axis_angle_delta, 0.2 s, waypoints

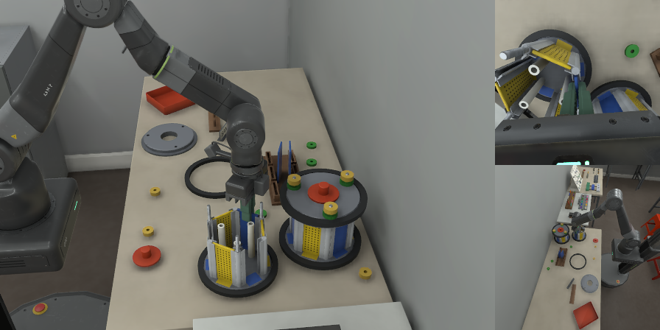R 597 -104 117, 0 0 -100, 51 86 0, 3. Base. Camera 545 -994 903, 5 81 -59, 100 -7 -2

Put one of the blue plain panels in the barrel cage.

position: 0.0 0.0 -0.4; rotation: -0.85 -0.30 -0.42 0.1; gripper: 1.3
base: 0.0 0.0 0.0
